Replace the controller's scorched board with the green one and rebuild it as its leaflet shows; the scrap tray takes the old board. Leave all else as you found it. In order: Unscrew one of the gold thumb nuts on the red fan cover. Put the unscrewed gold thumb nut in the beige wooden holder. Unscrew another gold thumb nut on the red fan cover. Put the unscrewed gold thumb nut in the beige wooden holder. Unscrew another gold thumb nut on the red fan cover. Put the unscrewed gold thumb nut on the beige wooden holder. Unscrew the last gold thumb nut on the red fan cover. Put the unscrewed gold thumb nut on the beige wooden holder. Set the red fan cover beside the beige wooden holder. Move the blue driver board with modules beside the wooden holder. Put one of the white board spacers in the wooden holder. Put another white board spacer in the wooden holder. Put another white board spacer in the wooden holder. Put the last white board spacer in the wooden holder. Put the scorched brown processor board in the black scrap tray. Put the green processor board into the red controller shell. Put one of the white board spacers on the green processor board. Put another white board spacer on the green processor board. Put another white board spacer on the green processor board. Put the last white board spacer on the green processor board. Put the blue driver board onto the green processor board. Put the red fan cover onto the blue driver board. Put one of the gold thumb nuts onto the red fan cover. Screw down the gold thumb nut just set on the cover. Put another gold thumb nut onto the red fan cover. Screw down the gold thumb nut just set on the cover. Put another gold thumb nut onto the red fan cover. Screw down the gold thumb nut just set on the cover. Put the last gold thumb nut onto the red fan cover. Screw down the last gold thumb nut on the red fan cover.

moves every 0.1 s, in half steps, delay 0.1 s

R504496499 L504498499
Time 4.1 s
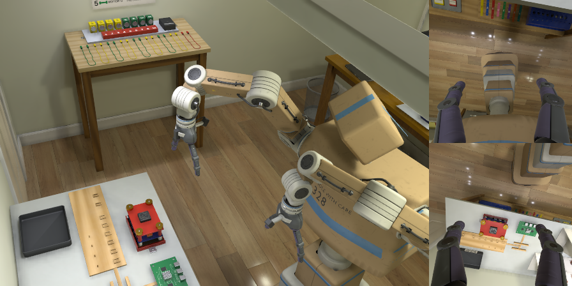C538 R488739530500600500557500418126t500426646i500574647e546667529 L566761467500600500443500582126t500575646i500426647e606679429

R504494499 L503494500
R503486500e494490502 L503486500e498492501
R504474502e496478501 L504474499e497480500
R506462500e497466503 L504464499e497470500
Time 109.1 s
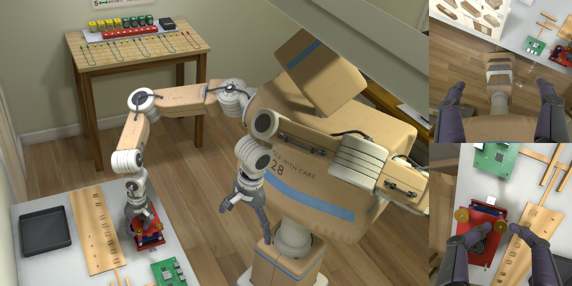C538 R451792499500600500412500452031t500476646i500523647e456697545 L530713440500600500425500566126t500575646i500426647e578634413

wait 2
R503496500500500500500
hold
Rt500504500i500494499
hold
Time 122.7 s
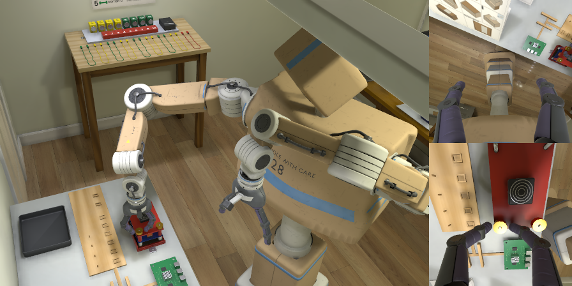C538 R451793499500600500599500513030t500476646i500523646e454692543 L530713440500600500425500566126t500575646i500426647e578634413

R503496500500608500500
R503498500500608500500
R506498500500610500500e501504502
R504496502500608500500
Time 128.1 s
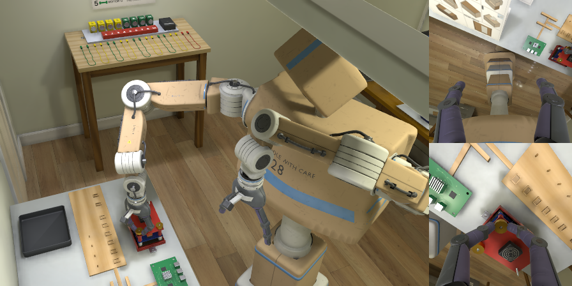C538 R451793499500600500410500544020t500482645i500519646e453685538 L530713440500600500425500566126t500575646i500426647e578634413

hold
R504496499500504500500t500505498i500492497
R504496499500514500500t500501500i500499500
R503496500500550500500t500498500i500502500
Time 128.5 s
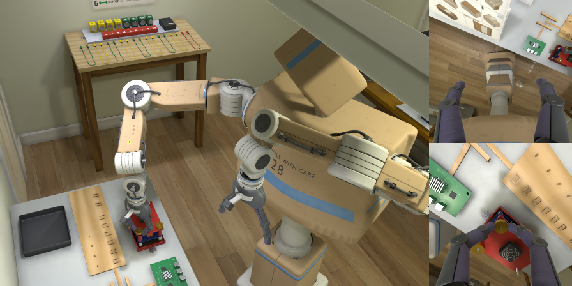C538 R451793499500600500412500548021t500482645i500520647e453685538 L530713440500600500425500566126t500575646i500426647e578634413

R504496502500590500500t500495500i500503500
R504496502498606501500t500496500e501506504
R504496502500610500500i500502500
R503496500500608500500
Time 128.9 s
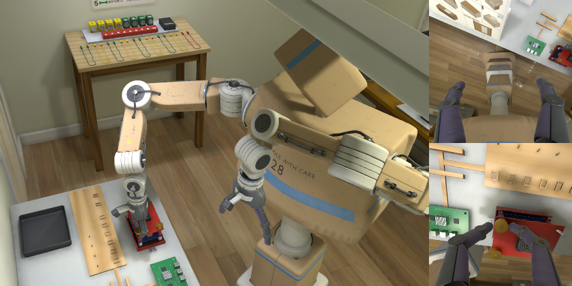C538 R451792499500600500468500595028t500478645i500523647e453687540 L530713440500600500425500566126t500575646i500426647e578634413

R501498502501610502500t500499500
R501498502501610502500
R503496500500608500500t500498501
R504496499500608500500
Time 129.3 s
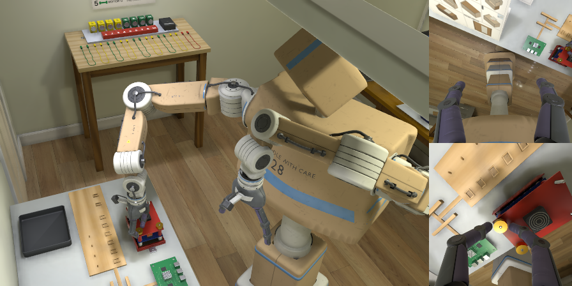C538 R451792499500600500549500587029t500477646i500523647e454689541 L530713440500600500425500566126t500575646i500426647e578634413

R504498499500608500500e500504497
R503498500500610500500
R503496500500608500500
R504496502500610500500
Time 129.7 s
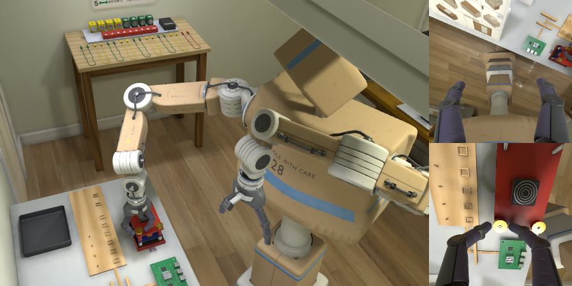C538 R451793499501600500597499523031t500476646i500523647e454691542 L530713440500600500425500566126t500575646i500426647e578634413

R503496500501608502500
R503496500501608502500
R503496500500608500500
R503496500500612500500
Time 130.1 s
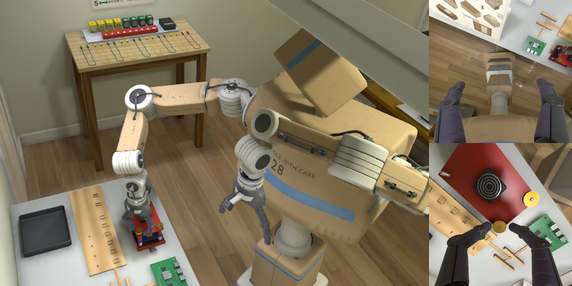C538 R451792499500600500583500444031t500476646i500523647e455693543 L530713440500600500425500566126t500575646i500426647e578634413

R503498500500610500500e501504502
R503498500500608500500
R503496500500608500500
R503496500500610500500
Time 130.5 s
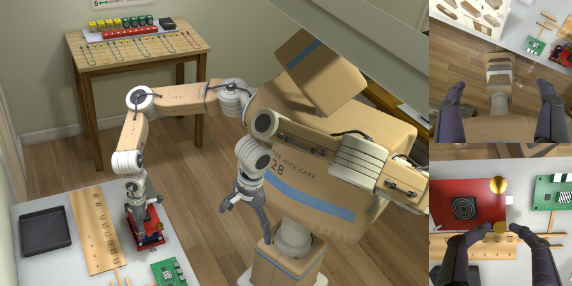C538 R451793499501600500514500401031t500476646i500523647e455695544 L530713440500600500425500566126t500575646i500426647e578634413

R503496500500608500500
R503496500500608500500
R503496500500608500500e501504502
R503498500500608503500
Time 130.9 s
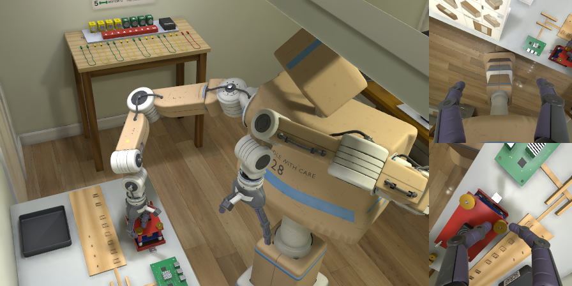C538 R451793499501600500437500423031t500476646i500523647e456696545 L530713440500600500425500566126t500575646i500426647e578634413

R503496500500602503500
R506496500500562500500
R504496502500524500500
hold
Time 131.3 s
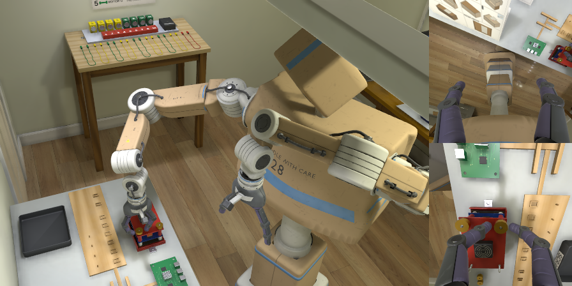C538 R451792499500600500407500462031t500476646i500523647e456697545 L530713440500600500425500566126t500575646i500426647e578634413

hold
Rt500506500i500495500
hold
Rt500506500i500494500
Rt500506500i500499500
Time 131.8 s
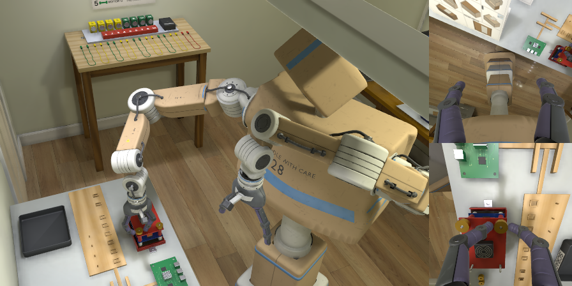C538 R451792499500600500408500462023t500480647i500521647e456697545 L530713440500600500425500566126t500575646i500426647e578634413

Rt500504498i500494498
Rt500507497i500488496
R503498500500492500500t500508496i500486495
R503498500500456500500t500505498i500491497
R503496500500418500500
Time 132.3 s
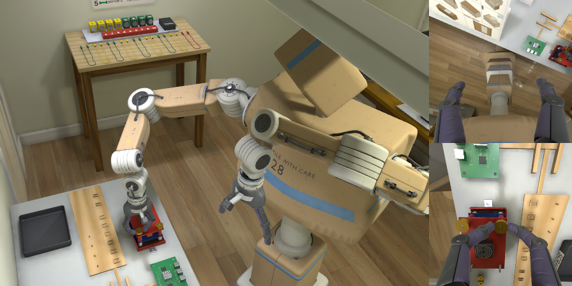C538 R451793499500600500410500456021t500482646i500519647e456697545 L530713440500600500425500566126t500575646i500426647e578634413

R503496500500400500500i500491497e495488491
R504496499500400500500t500507498i500490497
R504496499500398500500t500508497i500488496
R503496500500396500500t500509496i500487495
